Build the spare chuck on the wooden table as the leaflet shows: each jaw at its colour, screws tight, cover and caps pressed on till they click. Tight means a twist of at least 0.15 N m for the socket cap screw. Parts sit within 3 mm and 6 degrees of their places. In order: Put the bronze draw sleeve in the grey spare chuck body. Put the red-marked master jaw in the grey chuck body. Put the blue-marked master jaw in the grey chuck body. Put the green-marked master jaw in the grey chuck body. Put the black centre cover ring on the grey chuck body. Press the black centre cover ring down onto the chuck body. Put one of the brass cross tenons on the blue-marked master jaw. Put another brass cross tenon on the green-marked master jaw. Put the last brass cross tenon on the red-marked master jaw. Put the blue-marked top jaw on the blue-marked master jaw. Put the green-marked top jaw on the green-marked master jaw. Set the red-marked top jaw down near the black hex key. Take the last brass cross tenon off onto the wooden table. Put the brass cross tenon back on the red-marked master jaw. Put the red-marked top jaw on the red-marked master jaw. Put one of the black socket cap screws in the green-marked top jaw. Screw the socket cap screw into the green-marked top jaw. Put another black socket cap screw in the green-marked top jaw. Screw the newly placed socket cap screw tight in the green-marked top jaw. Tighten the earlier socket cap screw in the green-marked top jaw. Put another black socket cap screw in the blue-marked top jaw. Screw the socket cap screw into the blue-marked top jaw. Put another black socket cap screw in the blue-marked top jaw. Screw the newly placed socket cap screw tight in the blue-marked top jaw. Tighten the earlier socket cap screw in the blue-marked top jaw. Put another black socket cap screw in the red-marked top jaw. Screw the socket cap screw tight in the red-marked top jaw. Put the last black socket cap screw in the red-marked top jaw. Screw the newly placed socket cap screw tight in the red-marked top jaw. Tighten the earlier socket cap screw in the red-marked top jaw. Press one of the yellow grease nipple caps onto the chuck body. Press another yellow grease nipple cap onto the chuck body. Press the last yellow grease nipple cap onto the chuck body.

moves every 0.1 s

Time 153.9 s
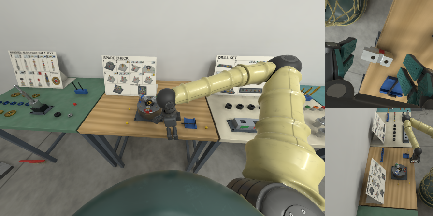C545 R516629337517599500502500600087e622553360 E485545

hold
R500503500500502500495
R500507501500503500492
R501510501499503500500
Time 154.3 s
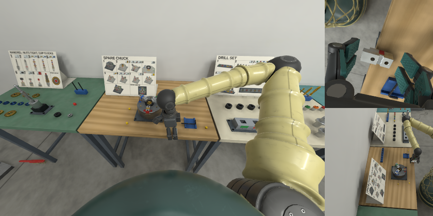C545 R516631337517599499505500600079e622553360 E485545

R501512500
R500512500500501500500e499508502
R499511500e498510503
R499509500
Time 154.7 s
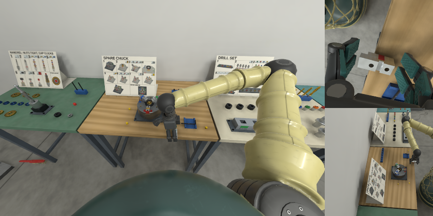C545 R516636337517598498506500600079e622557361 E485545

R500506500
hold
hold
R499500499500500500474
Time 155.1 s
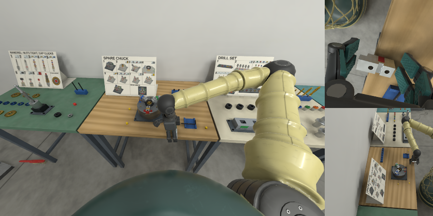C545 R516637338517599499506500600079e622558361 E485545

hold
R500500500
hold
hold
hold
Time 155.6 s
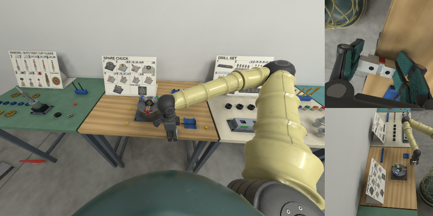C545 R516638337517599498506501600064e622558361 E485545

R499496500
R499492500
R500487501501500504500
R500482503501500508500
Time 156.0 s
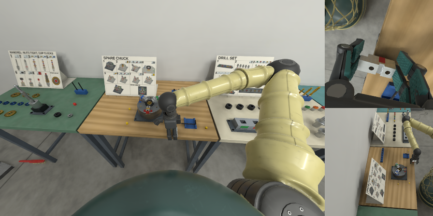C545 R516633338513599499506500600064e624556359 E485545

R500480505501500513500
R499481508501500518500e543510468
R499483510500500520500e545517464
R500484512500500520500
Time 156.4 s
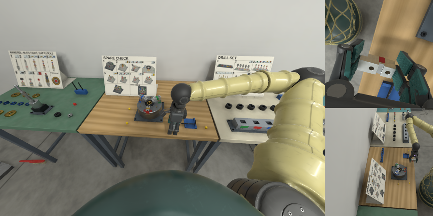C545 R515625342487599500506501600064e640559347 E485545

R500489514501500520500
R500494516502500520500
R501497518502500521500
R501499520501500521500
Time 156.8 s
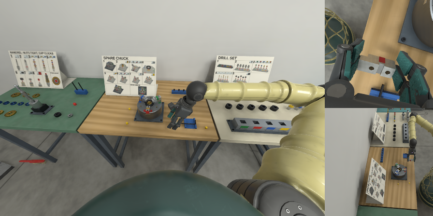C545 R516623349458591502505500600064e656567331 E485545

R501502519501500520500
R500506517501501520500
R500510514502501521500
R500514511502500520500
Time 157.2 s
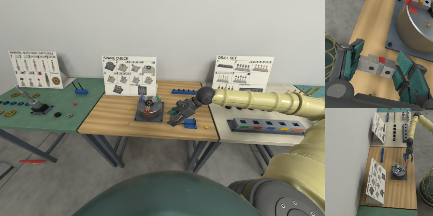C545 R516626356433574504506500600064e666574317 E485545

R500516507501500515500
R500516505501501511500
R500512502500501506500
R500508500500500502500
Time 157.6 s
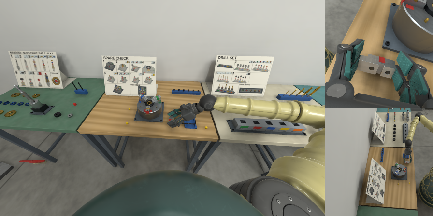C545 R516632358424564505506500600064e669578311 E485545

hold
hold
R500500499
hold
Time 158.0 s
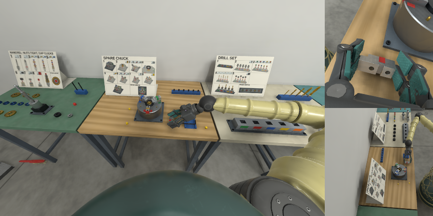C545 R516633358424565505506500600064e669578311 E485545

hold
hold
R499501500
R499503500
R499504500
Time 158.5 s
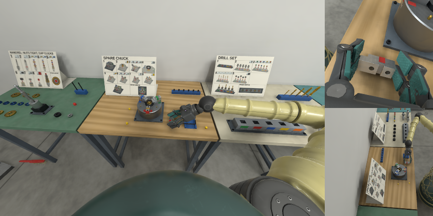C545 R516634358424565505506500600064e669578311 E485545

R500505500
hold
R500499500
hold
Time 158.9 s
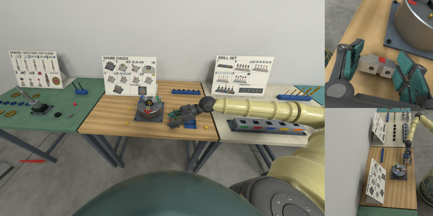C545 R516634358424564505506500600064e669578311 E485545

hold
R499500499
hold
hold
R500500500500500500515
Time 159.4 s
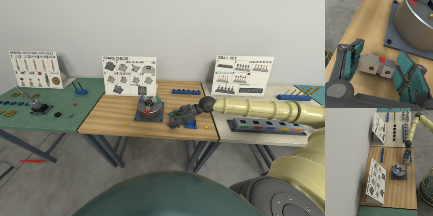C545 R516634358424565505506500600064e669578311 E485545

hold
hold
hold
R500498500
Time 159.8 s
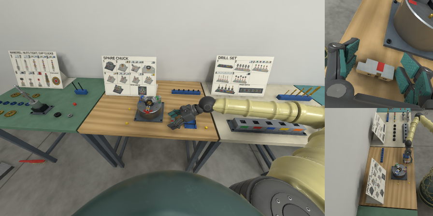C545 R516634358424565505506500600079e669578311 E485545

R500495500
R499490499
R499484499500500499500
R499480500500500496500
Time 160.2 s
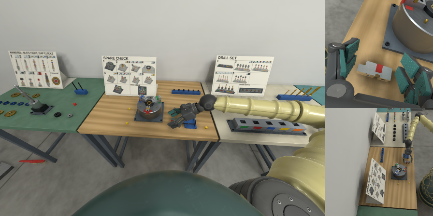C545 R516630358424565505506500600079e670577310 E485545

R498483500499500491500
R497490500499500487503
R497496501499500483500
R497499501499500481500
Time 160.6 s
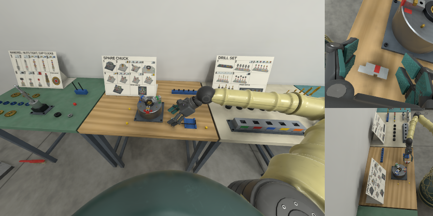C545 R515625358437578504506500600082e665573318 E485545

R497502500499500480500
R497503500499500480503e474485537
R498504500499500480500
R498505500499500480500
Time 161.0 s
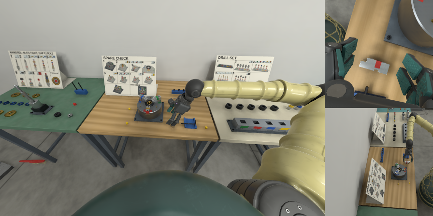C545 R515626358462592502506500600085e654566334 E485545

R498505500499500480500
R499505500499500480500e462483535
R499504500499500480500e460485534
R499504500499500480503
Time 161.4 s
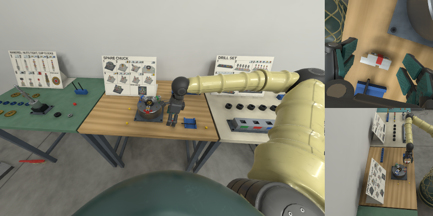C545 R514628358490599501506500600085e639559348 E485545

R499504500499500481503
R499504499499500483500
R499502499499500487500
R499502499499500491500
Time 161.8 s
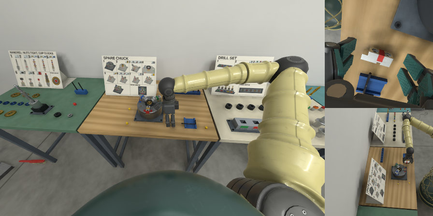C545 R515629358514599499506500600088e625552358 E485545

hold
hold
R500500500500500500494
R501503500500501500500
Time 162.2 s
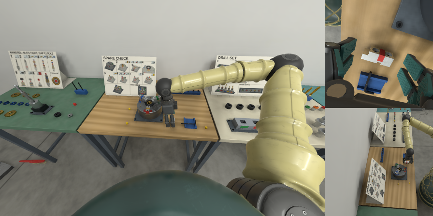C545 R514629358517598499506500600085e622551359 E485545

R502506500500502500494e502507500
R502509499500503500500
R501512499
R500512500500501500500
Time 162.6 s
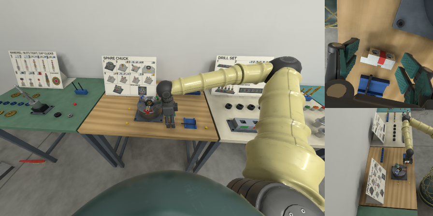C545 R515633358517598498510500600079e622554360 E485545

R500510500
R500508500
R500505500
R499502500
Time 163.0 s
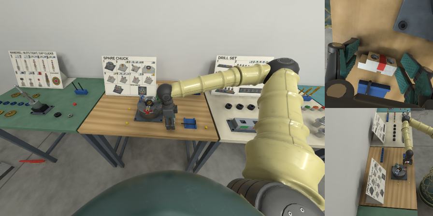C545 R515637358517598498510500599079e622555360 E485545

hold
hold
R500500500500500500474
hold
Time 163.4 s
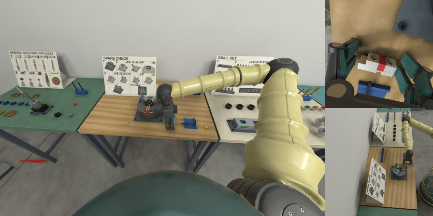C545 R515637358517598498510500599073e622556360 E485545

hold
hold
hold
hold
R500497499
